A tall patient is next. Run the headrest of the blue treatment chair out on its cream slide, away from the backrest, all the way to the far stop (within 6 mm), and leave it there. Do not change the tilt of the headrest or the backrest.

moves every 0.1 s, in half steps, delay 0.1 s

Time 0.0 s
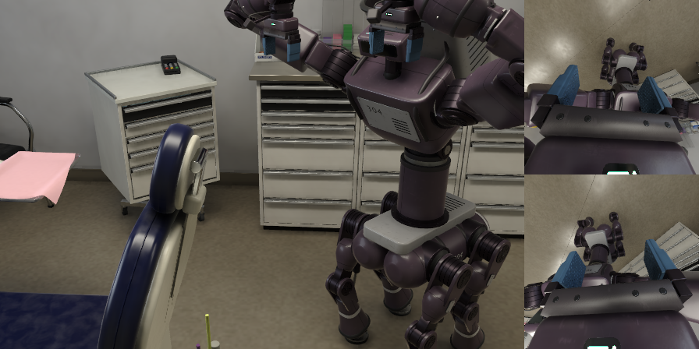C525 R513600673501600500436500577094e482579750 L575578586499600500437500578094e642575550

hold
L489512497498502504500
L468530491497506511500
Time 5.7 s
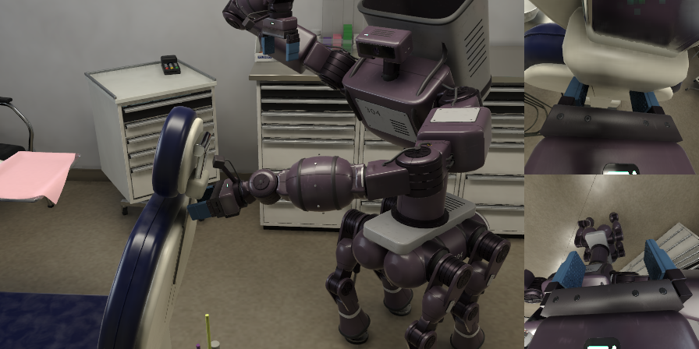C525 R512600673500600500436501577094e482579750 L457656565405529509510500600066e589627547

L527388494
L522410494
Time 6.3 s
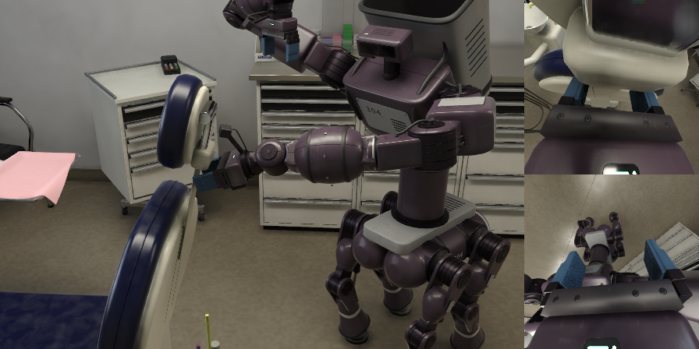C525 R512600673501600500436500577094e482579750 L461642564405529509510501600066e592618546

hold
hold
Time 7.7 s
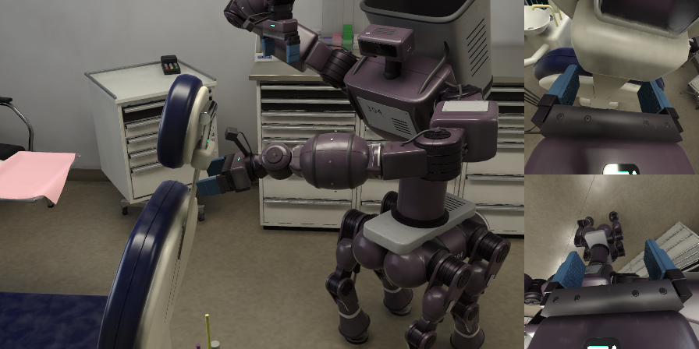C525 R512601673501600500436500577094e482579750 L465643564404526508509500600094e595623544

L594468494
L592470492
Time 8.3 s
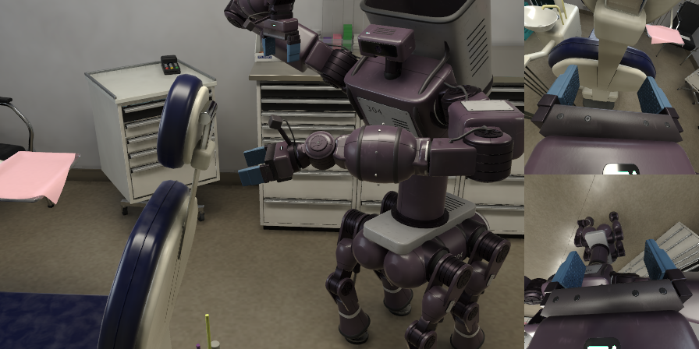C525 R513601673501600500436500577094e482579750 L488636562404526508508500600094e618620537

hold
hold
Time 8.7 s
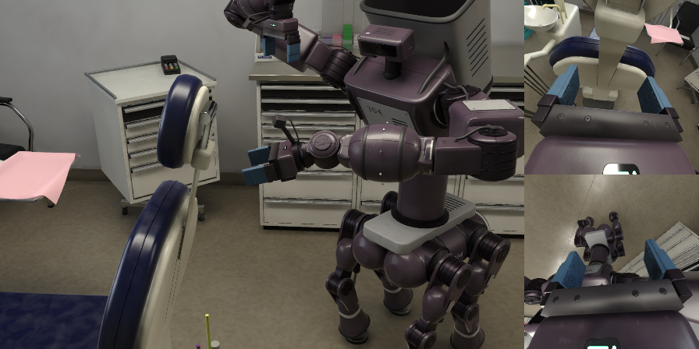C525 R513601673501600500436500577094e482579750 L490635561404526508509500600094e619619537

L500494500
L500492503
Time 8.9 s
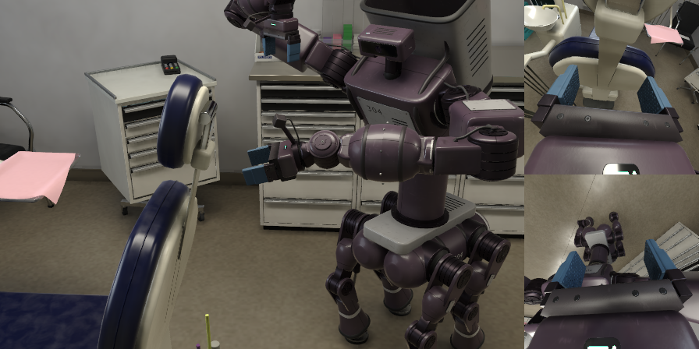C525 R513601673501600500436500577094e482579750 L490635561404526508509500600094e619619537

hold
hold
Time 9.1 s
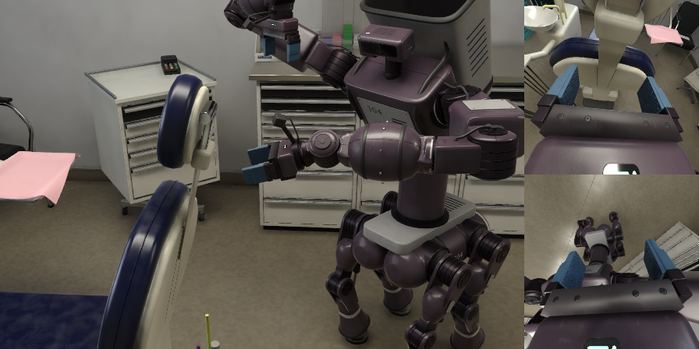C525 R513601673501600500436500577094e482579750 L490635562404526508509500600094e619619537

L500498500
hold
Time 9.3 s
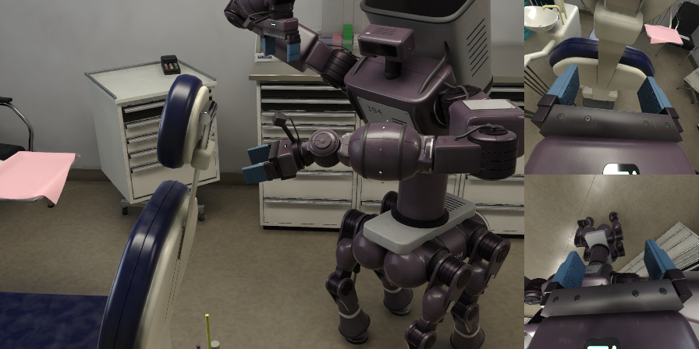C525 R513600673501600500436500577094e482579750 L490635562404526508509500600094e619619537

hold
hold
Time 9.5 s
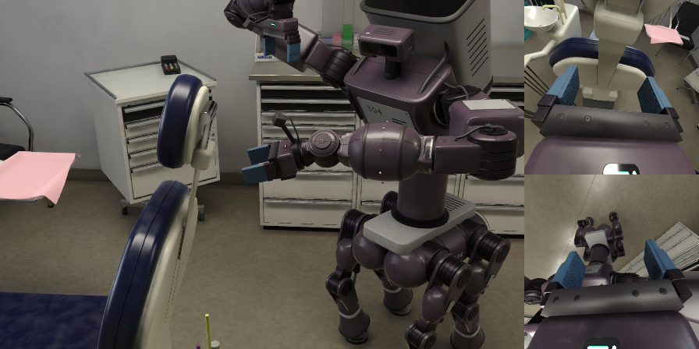C525 R513600673501600500436500577094e482579750 L490635562404526508509500600094e619619537

hold
hold
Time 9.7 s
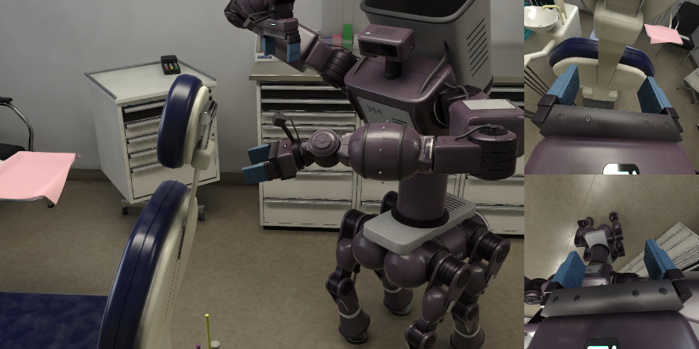C525 R513600673501600500436500577094e482579750 L490635562404526508509500600094e619619537

hold
hold
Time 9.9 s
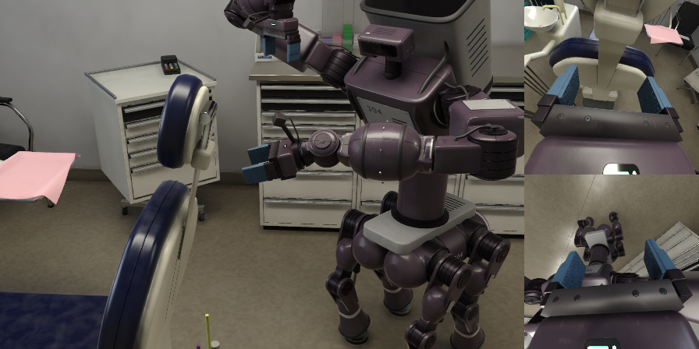C525 R513600673501600500436500577094e482579750 L490635562404526508509500600094e619619537

done
